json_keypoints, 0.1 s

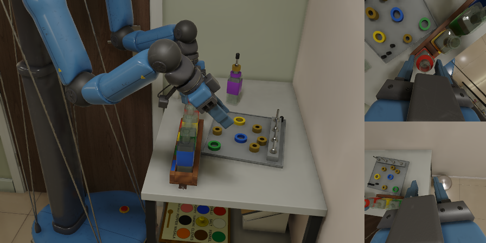R 608 -247 291, 60 29 -74, 44 -90 0, 42. L 434 57 149, 20 -16 -97, -63 -78 0, 55. Base. Camera 771 -1067 807, -26 80 -54, 94 33 2
{"right": {"points": [536.5, -281.9, 380.2, 594.9, -218.8, 290.9, 622.1, -274.6, 290.8]}, "left": {"points": [409.6, 76.6, 265.3, 409.9, 28.0, 149.4, 457.2, 86.1, 149.3]}, "base": [0.0, 0.0, 0.000]}

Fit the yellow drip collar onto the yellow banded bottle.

{"right": {"points": [536.5, -282.0, 380.2, 594.9, -218.9, 290.9, 622.1, -274.7, 290.9]}, "left": {"points": [413.5, 75.2, 290.3, 416.0, 25.2, 175.0, 462.8, 83.8, 175.0]}, "base": [0.0, 0.1, 0.000]}
